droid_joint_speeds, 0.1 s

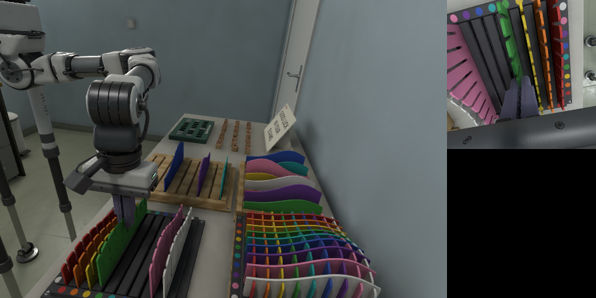R joints -3 99 93 83 81 88 12, 700 -361 63, 0 0 -100, -100 1 0, 2. Torso joints 566. Base. Camera 885 -706 397, -4 90 -43, 99 9 10

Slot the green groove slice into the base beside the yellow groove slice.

[0.15, 0.03, 0.14, -0.08, 0.08, 0.09, -0.06, 1.00, 0.000, 0.000, 0.000, 0.00]
